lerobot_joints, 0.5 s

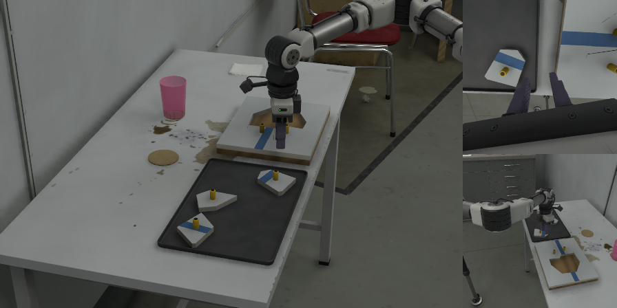R joints 33 98 -97 106 95 -81 37, 700 163 835, 0 0 -100, 58 -81 1, 33. Torso joints 588. Base. Camera -168 1555 1701, 52 -71 -48, -81 -59 0
{"j1.pos": 32.9, "j2.pos": 97.9, "j3.pos": -97.4, "j4.pos": 106.4, "j5.pos": 95.2, "j6.pos": -80.9, "j7.pos": 36.9, "grip.pos": 30, "t1.pos": 587.9, "forward.pos": 0.0, "left.pos": 0.0, "turn_left.pos": 0.0}

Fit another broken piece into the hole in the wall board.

{"j1.pos": 25.2, "j2.pos": 95.9, "j3.pos": -97.1, "j4.pos": 106.7, "j5.pos": 93.9, "j6.pos": -81.4, "j7.pos": 13.5, "grip.pos": 30, "t1.pos": 588.5, "forward.pos": 0.0, "left.pos": 0.0, "turn_left.pos": 0.0}
